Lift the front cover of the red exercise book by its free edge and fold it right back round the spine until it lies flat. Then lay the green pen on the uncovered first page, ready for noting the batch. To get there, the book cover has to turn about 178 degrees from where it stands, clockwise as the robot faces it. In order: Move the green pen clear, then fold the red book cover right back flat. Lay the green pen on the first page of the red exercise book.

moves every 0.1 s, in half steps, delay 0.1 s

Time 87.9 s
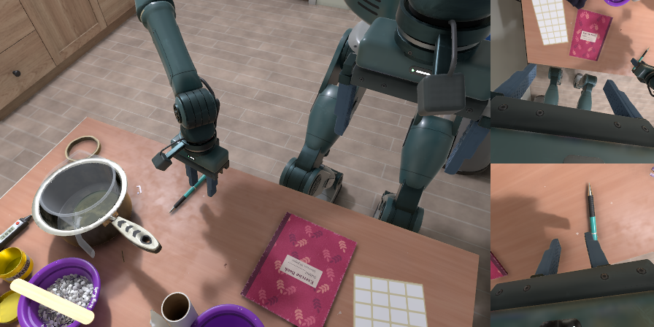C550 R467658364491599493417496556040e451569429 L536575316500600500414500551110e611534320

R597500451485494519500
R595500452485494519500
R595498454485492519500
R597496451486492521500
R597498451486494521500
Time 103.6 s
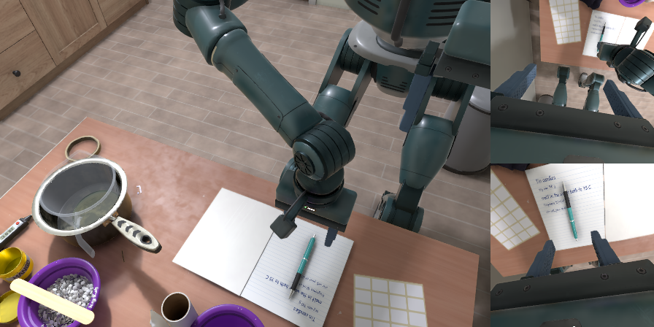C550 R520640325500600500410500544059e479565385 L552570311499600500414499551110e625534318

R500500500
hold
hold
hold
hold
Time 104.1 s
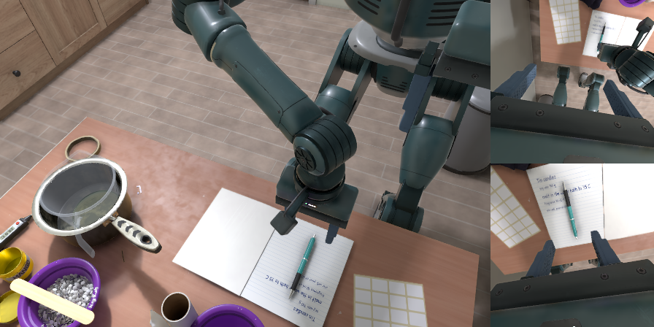C550 R520639325500600500410500544059e479565385 L552570311500600500414500551110e625534318

hold
hold
hold
hold
hold
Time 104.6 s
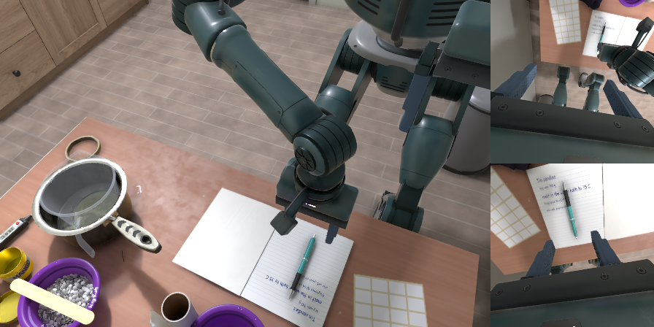C550 R520639325500600500410500544059e479565385 L552570311500600500414500551110e625534318

done
